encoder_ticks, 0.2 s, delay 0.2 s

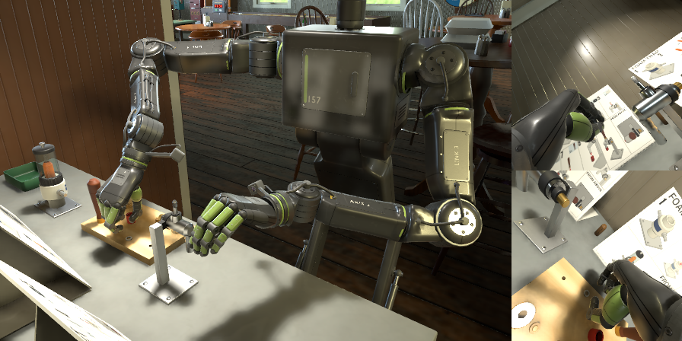R joints 93 67 -117 110 44 -45 58, 492 -319 898, 1 -9 -100, 99 12 0, 13, tips 17 28 106, 17 66 108, 7 44 74, -10 40 66, -21 39 59. L joints 32 18 -58 102 -49 -42 78, 564 -34 1000, 81 -28 -51, -48 17 -86, 0, tips 15 -41 124, 21 -51 125, 4 -50 125, -12 -51 122, -28 -53 109. Torso joints 459. Base. Camera 979 357 1393, -76 -50 -42, -54 84 -2
3102,2806,716,3302,2554,1540,2711,13,17,28,106,17,66,108,7,44,74,-10,40,66,-21,39,59,2408,2258,1384,3212,1494,1573,2938,0,15,-41,124,21,-51,125,4,-50,125,-12,-51,122,-28,-53,109,459,0,0,2048

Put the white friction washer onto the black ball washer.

3046,2784,720,3275,2496,1565,2756,13,17,28,106,17,66,108,7,44,74,-10,40,66,-20,38,58,2408,2258,1384,3213,1494,1573,2938,0,16,-44,123,21,-48,125,4,-50,125,-12,-51,122,-28,-53,109,459,0,0,2048
